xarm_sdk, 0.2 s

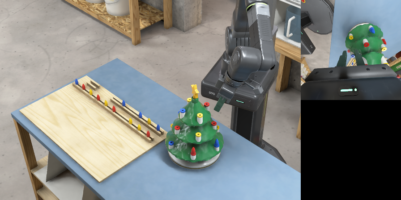R 490 90 182, 4 -34 -94, 100 9 1, 26. Base. Camera 1756 582 1298, -67 -41 -63, -49 87 -4
arm.set_servo_cartesian([490.2, 90.0, 182.2, 179.7, 20.0, 95.3])
arm.set_gripper_position(200)
base.move(0.0, 0.0, 0.0)

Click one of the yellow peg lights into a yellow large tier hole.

arm.set_servo_cartesian([463.9, 44.5, 184.0, 179.7, 20.1, 99.8])
base.move(0.1, 0.0, 0.0)
